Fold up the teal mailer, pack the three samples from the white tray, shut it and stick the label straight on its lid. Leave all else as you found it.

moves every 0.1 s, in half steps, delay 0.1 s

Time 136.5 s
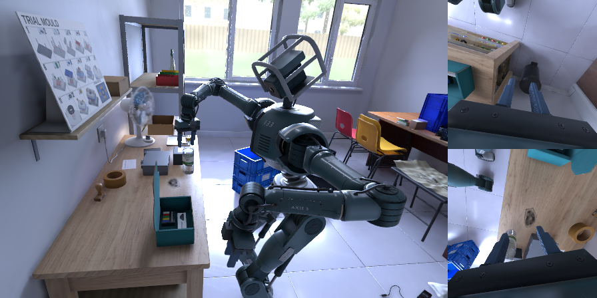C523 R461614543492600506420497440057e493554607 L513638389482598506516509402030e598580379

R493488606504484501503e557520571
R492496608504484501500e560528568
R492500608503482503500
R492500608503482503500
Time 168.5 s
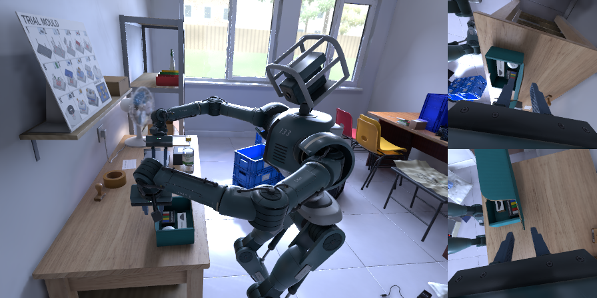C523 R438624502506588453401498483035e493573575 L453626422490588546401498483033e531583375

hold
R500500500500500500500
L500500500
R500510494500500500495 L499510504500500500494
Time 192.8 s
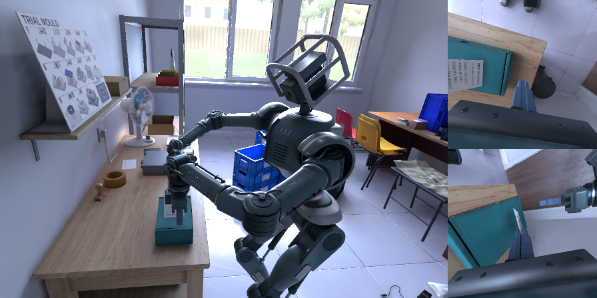C523 R459638472512550414506414450000e496593577 L472642429500600500516500401000e528590378

R496542518487500499500e524564506 L476500543
R496542518486500498500e527564504 L474500545499500501500
R499538513486500498500e531574496 L477502544
R499532507487500499500e537582491 L477502547
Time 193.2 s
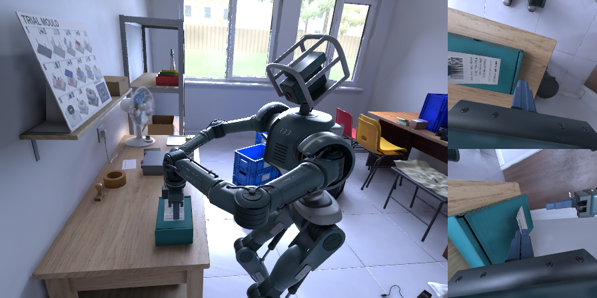C523 R458647475512543411506410457000e500606578 L468642437500600500516500401000e522590385

R500520506e528558491 L479512566
R500508503497500500500e511522497 L482524585
L487532592
L488536582e475510567
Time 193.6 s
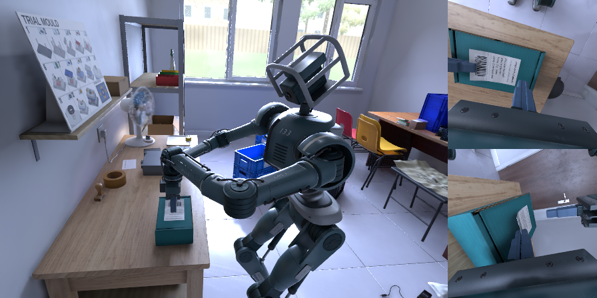C523 R458651476513538408505407463000e505618577 L463645451500600500516500401000e516591397

L492544558
L494550533
L498546514
L499532504
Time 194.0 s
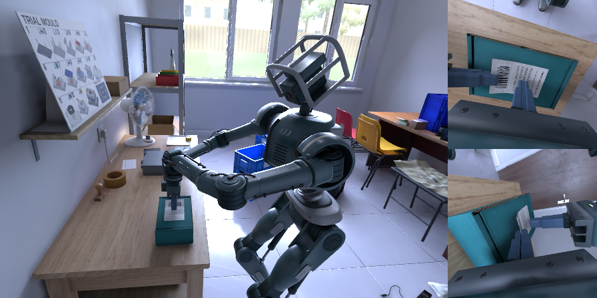C523 R458651476513538408505407463000e505618577 L462652463500600499516499401000e512595408

L500518500
hold
hold
hold
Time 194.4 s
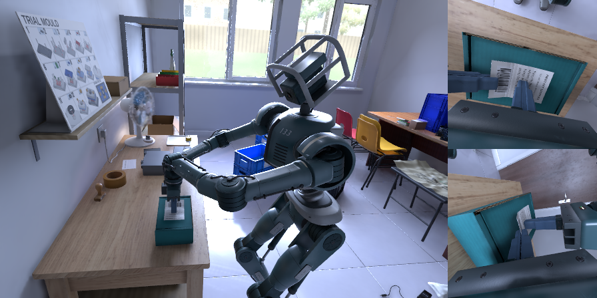C523 R458652476512539409506408462000e505618577 L461657464500600500516500401000e512596409

R499492499497500497510
R499490499
hold
R499500507
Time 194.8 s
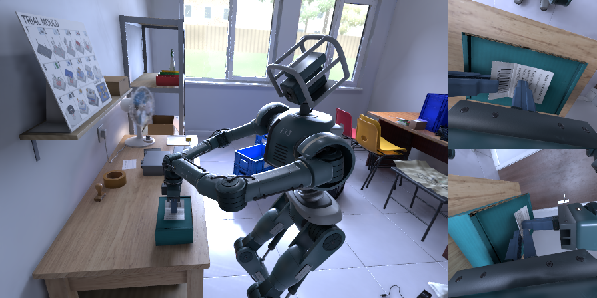C523 R458651475512538408506407463010e505618577 L461657464500600500516500401000e512596409

R496498524
R493494543501500499504
R493490554503500500500
R494486550506500500512
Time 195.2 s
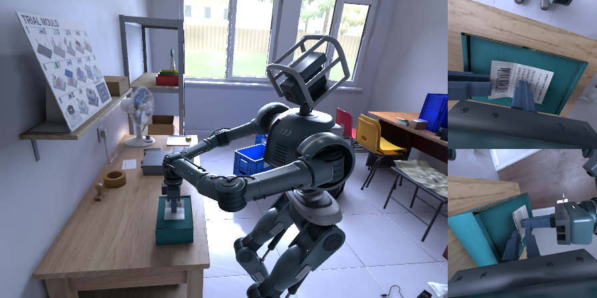C523 R457649480512538408505407463014e506617579 L461657465499600500515500401000e512596409

R493474548516500501500
R491462550523500502515
R491456550526500502500
R493456551526500502515
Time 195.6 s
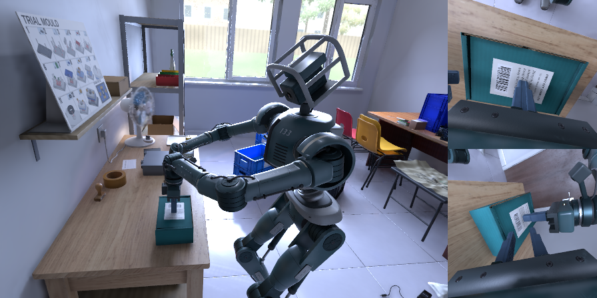C523 R456643490511547412506411454035e507610586 L461657465499600500515501401000e512596409

R493454551527498504500
R493456548526498502500 L501508496
R494474530516500501500 L501500496
L501492496499500499528
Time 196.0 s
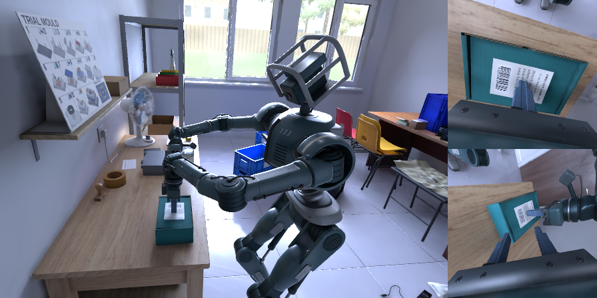C523 R455634501511562423508422438050e506599592 L461657465499600500515500401000e512596409

R500500500 L501488496
L501488499500500500540
L500494500500500500540
L500498500500500500540
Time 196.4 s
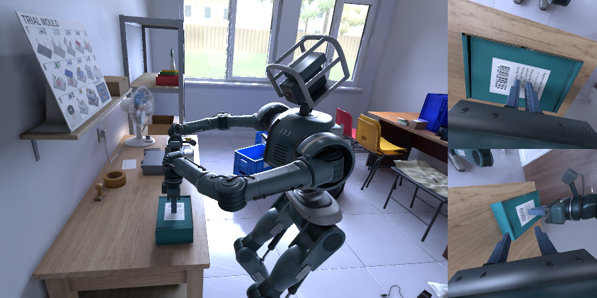C523 R455633502510564424508423436050e506598592 L461655464499600500515500401017e512596408

hold
hold
hold
hold
